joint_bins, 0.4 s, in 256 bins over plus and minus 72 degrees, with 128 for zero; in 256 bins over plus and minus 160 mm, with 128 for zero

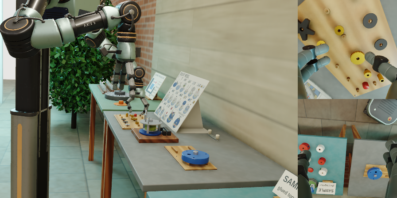R joints 0 54 125 59 -108 -91, 384 -370 349, 3 0 -100, -50 87 -1, 126, tips 0 -75 146, 12 74 147, -12 74 147. L joints -27 52 81 56 -58 -21, 263 553 75, 0 0 -100, -98 21 0, 59, tips 0 38 139, 12 -38 141, -12 -37 139. Torso joints 930. Base. Camera 617 -1448 519, -14 97 -18, 99 15 7

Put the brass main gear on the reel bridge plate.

128 128 128 128 128 128 255 128 128 128 128 128 128 128 128 128 131 128 113 136 133 114 100 128 127 122 128 132 120 128 132 121 128 128 128 128
